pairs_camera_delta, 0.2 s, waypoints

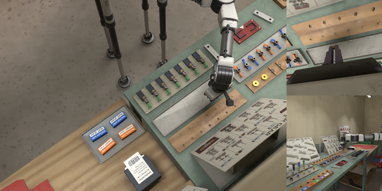R 316 8 1402, 5 37 93, -80 57 -18, 7. Base. Camera 2236, -5 -37 -93

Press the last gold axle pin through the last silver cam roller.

position x=-22 y=-95 z=+39 rotation rx=+0.7 ry=+0.1 rz=+0.5 grip=-7 | base forward=+0 left=+0 turn_left=+0.0
